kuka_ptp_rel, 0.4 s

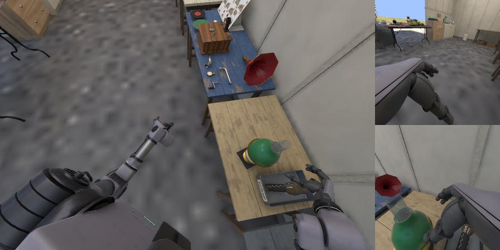R joints -15 45 131 18 -58 88, 476 -357 1036, 44 49 -76, 76 -65 2, 84, tips 15 -3 124, 25 96 125, 5 96 125, -11 40 66, -27 38 59. L joints -10 11 100 141 66 -56, 441 366 777, 64 10 -77, 12 -99 -3, 96, tips 15 12 123, 26 -105 124, 5 -106 125, -16 -106 122, -40 -102 103. Torso joints 508. Base. Camera 209 31 1597, 33 21 -92, 53 -85 0

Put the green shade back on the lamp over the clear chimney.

END
